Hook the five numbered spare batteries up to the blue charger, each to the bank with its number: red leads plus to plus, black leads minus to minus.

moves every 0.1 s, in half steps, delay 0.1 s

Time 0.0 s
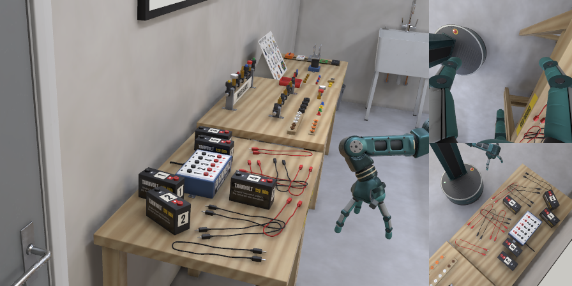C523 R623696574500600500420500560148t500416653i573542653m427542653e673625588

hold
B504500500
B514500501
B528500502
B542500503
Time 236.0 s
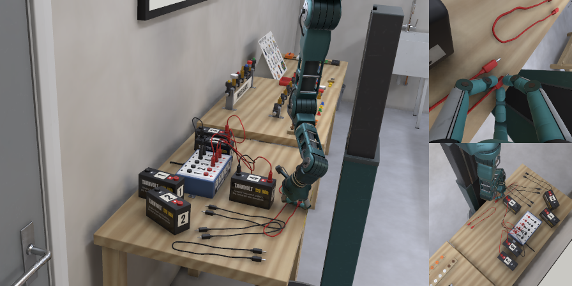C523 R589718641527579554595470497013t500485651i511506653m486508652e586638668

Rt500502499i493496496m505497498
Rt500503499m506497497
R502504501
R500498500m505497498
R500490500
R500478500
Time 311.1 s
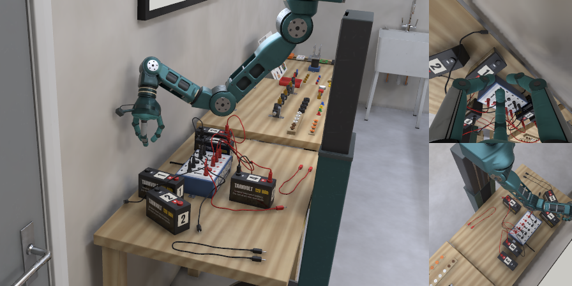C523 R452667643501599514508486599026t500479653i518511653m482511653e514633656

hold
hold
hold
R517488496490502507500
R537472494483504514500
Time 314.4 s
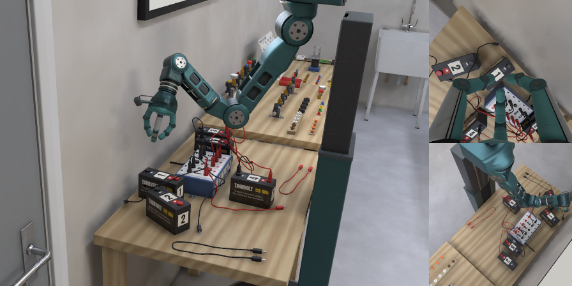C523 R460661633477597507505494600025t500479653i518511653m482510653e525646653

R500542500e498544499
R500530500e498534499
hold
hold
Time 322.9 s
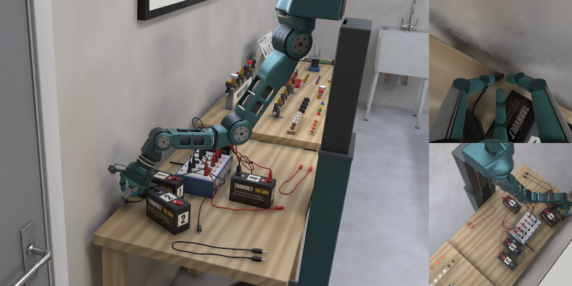C523 R439709621462585537529473592025t500479653i518511653m482510653e527652642

hold
hold
hold
R501492498507488503500
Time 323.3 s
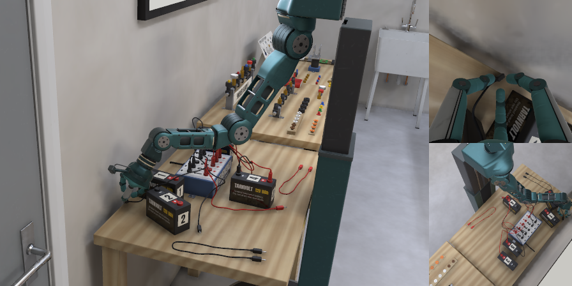C523 R439709621462585537529473592025t500479653i518511653m482510653e527652642

R502482496516476507500
R502470490526462511500
R500460485530452515500
R496456479534446517500
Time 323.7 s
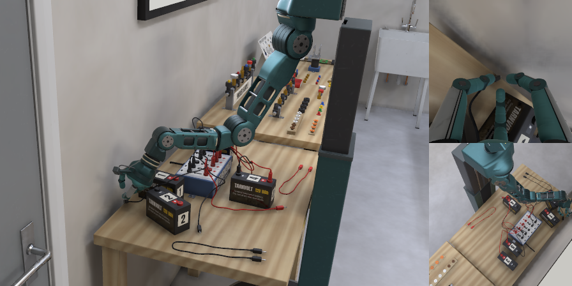C523 R439703619447576538508460591025t500479653i518511653m482510653e531654641

R492454474534446517500
R489452469534446517500
R487452466533446519500
R484450462533446519500
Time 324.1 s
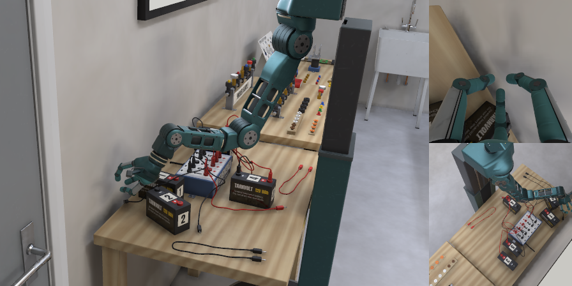C523 R436693613424559529482438577025t500479653i518511653m482510653e534656641

R483448458534446522500
R484446456534448522500
R487448455536448522500
R486448457537450520500
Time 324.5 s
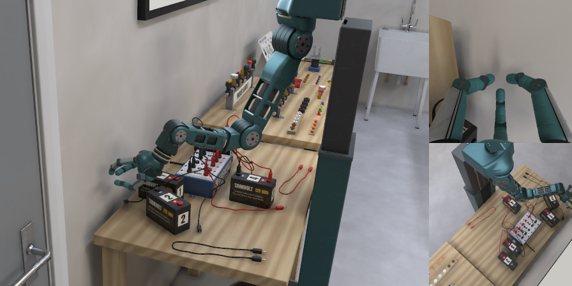C523 R433683605411543512469421553025t500479653i518511653m482510653e535656640

R488450458539450521500
R488450462541452522500
R491452466543454521500
R491456470545456522500
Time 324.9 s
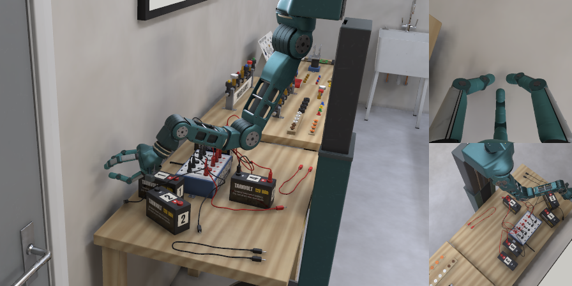C523 R430671595405527487471405512025t500479653i518511653m482510653e534655638

R493462475548458521500
R494468484549460517500
R495472491552462516500
R496480500555466515500
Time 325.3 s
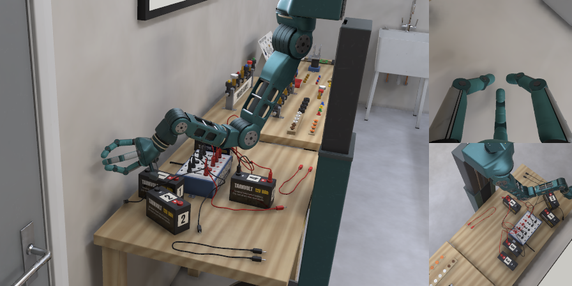C523 R429664591407523470484404477025t500479653i518511653m482510653e533654637

R496488505558468512500
R497496512558472508500
R501506518559472504500
R503514523561474500500
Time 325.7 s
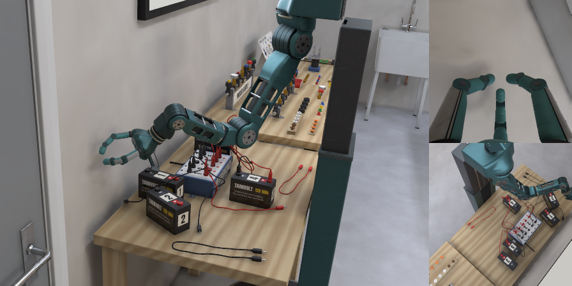C523 R428663593415533460502425434025t500479653i518511653m482510653e531653636

R504522530562476499500
R507530534561476494500
R512538538561478490500
R515546541560478483500
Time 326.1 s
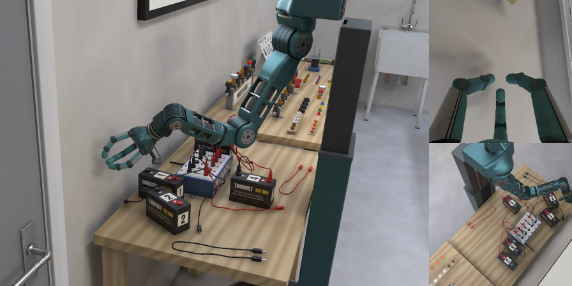C523 R430668599422550463512455412025t500479653i518511653m482510653e531653636

R516554544559480480500
R519560547558480477500
R522566549557480475500
R522574553555480469500
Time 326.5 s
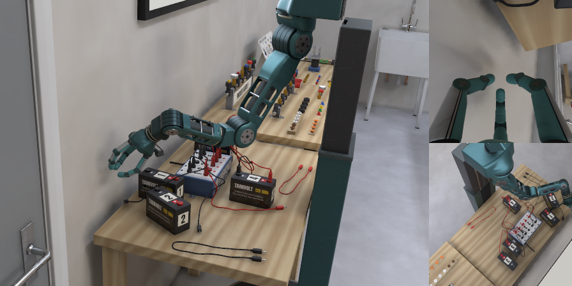C523 R434680608436573479523492403025t500479653i518511653m482510653e530652636

R522580555554480467500
R519586556548480464500
R514586554540482467500
R508570543526488474500
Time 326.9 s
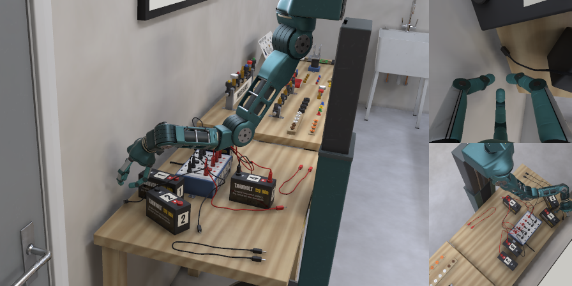C523 R439700622460591503540521411025t500479653i518511653m482510653e527651636

R504548530516494483500
R503522514
R500506504
R500500500500500500500
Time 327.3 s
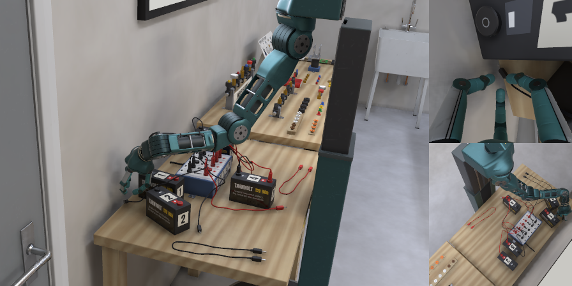C523 R440706626467594509544524414025t500479653i518511653m482510653e525650636

hold
hold
R491518500502504501500
R487536501505508502500
R486548503
